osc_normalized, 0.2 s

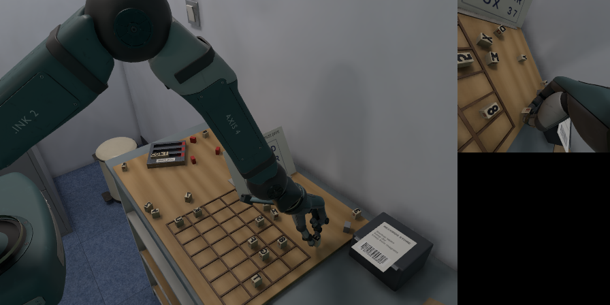R 620 -162 51, 2 -35 -94, 98 18 -5, 4, tips 15 31 124, 16 57 126, 6 43 72. Base. Camera 207 -482 655, 43 69 -58, 82 -57 -6

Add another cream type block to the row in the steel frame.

[-0.118, 0.247, 0.071, -0.001, -0.002, 0.091, 1.00, 0.000, 0.000, 0.000, 0.000, 0.000, 0.000, 0.000, 0.000, 0.000, 0.000, 0.000, 0.000]
